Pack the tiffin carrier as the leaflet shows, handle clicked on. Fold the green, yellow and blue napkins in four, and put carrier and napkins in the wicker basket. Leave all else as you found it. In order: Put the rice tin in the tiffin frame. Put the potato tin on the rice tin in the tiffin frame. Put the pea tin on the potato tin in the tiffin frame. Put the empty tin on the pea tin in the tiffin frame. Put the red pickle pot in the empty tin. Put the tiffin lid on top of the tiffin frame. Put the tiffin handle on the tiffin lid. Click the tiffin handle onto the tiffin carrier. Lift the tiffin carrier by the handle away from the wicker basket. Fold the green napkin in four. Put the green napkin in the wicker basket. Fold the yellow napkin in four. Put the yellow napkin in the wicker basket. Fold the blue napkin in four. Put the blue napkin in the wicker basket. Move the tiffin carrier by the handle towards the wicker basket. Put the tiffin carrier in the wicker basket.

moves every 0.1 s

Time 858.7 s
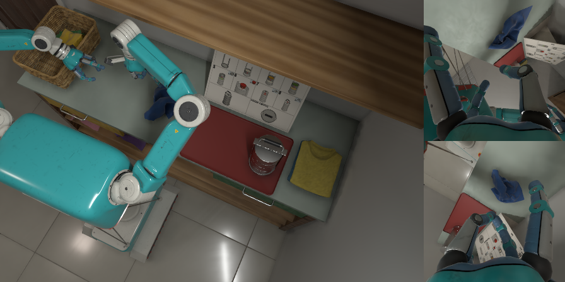C570 R438741406501600500557500582000t500494624i575500622m500503623r425500622e485709355 L383774429567570476535499594030t500521623i596500608m500478623r404500609e276736432

R496487493500510500500i507500496r492500496 L502499487496499491500
R497489494500510500500i509500495m500497498r491500495 L504500487496499491500
R498491494500510500500i507500496r493500496 L507501488497498491500
R498492495500509500500i505500497r495500497 L508502488498498491500
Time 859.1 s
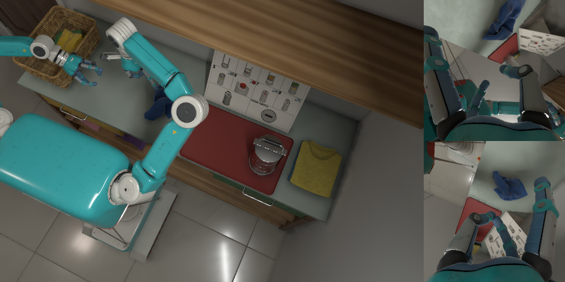C570 R437737403500600500569500572000t500494623i583500618m500504622r417500618e484706353 L385774423576559474532500595030t500521623i596500608m500478623r404500609e272739431

R498493495500509500500i503500498 L509502488497498490500
R498493496500510500500m500497498 L509502488497498490500
R499494497500509500500t500503498 L509502490498498492500
R499496497500507500500 L508502491498499494500
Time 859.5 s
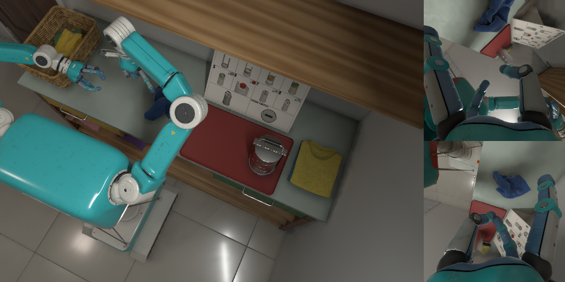C570 R436734402500600499578500562000t500494623i585500616m500504622r415500617e483704352 L389775419584548474530499596030t500521623i596500608m500478623r404500609e272742431

R499497497501505500500i501500500 L505501493498499495500
R499497498501503500500m500498499 L503500495499499496500
hold
hold
